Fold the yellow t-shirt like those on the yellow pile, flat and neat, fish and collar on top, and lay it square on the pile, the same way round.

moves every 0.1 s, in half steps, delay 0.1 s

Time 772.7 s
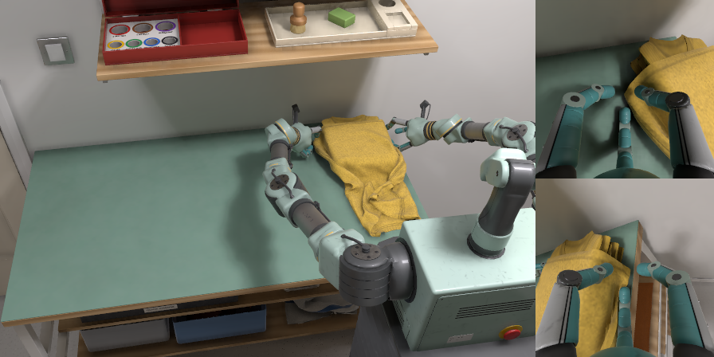C545 R605797605444557560561578484040t500472647i524514647m476514646e663728513 L534796595544562565576436510034t500525647i522487646m478487647e512749486

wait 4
R505496495
R511494496
R517492495
R519492494
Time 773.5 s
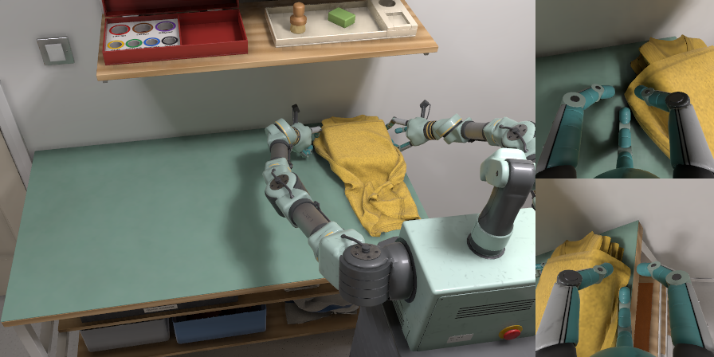C545 R605796605444557560561578484040t500472647i524514647m476514646e663728513 L533796595544562565576436510034t500525647i522487646m478487647e512749486

R521492492
R523492492
R520490488
R514490487
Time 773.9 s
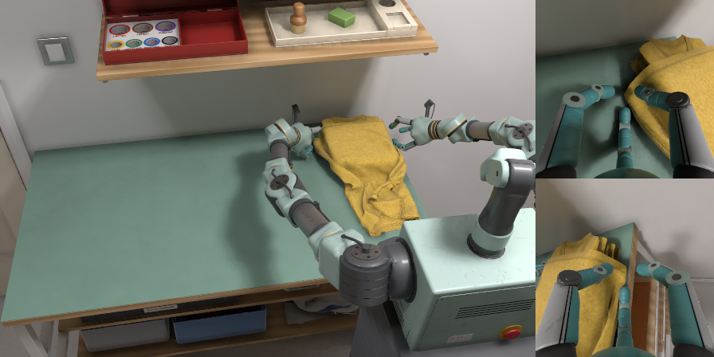C545 R609795605444557560561578484040t500472647i524514647m476514646e667727512 L534796595544562565576436510034t500525647i522487646m478487647e512749486

R511488484501498496500
R507488481505492493500
R506486477508484486500
R506486475511478482500
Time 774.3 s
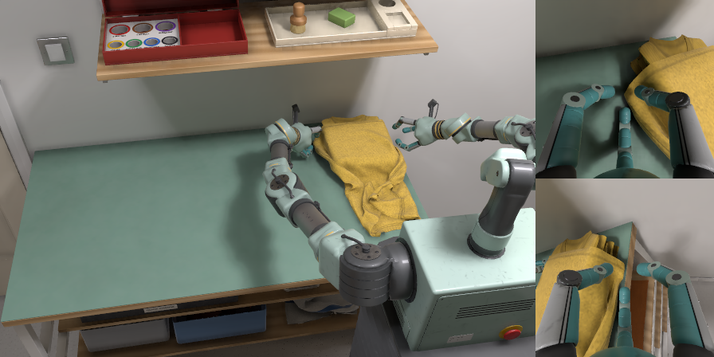C545 R611794603444557560563577486040t500472647i524514647m476514646e670724512 L534796595544562565576436510034t500525647i522487646m478487647e512749486

R505486471514472477500
R505484469518468474500
R505486469520466474500
R505486471518468474500
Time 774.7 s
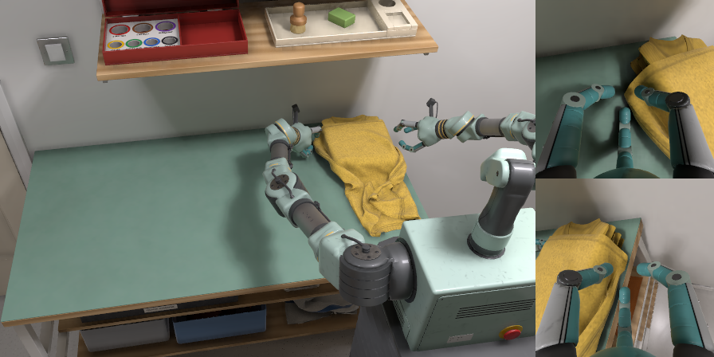C545 R612792598442560556573569502040t500472647i524514647m476514646e673720511 L534796595544562565576436510034t500525647i522487646m478487647e512749486

R503490471516470477500
R501490473515472479500
R499490474513474481500
R499492474513474483500
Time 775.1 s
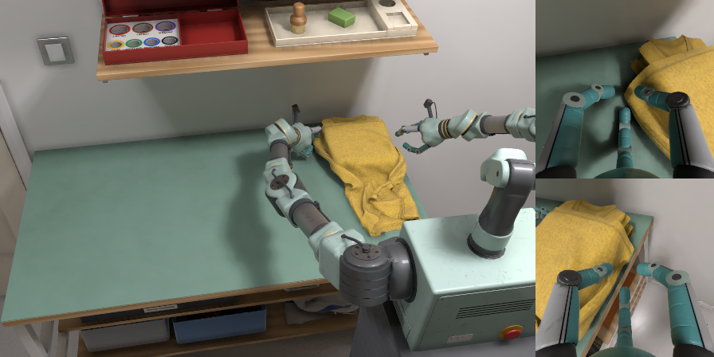C545 R612791594441563551580556523040t500472647i524514647m476514646e676716510 L534796595544562565576436510034t500525647i522487646m478487647e512749486

R497492474514476485500
R496492476512478486500
R492492477512480488500
R492494479510480488500
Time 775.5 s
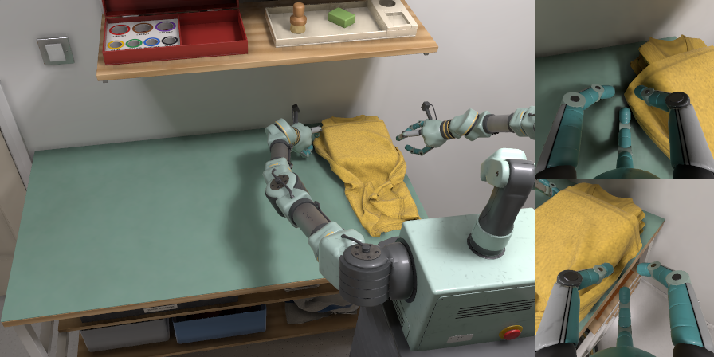C545 R612790590440564548580546538040t500472647i524514647m476514646e678714510 L534796595544562565576436510034t500525647i522487646m478487647e512749486

R492494479508482490500
R493494483508484490500
R495494485507486493500
R496496487507488495500
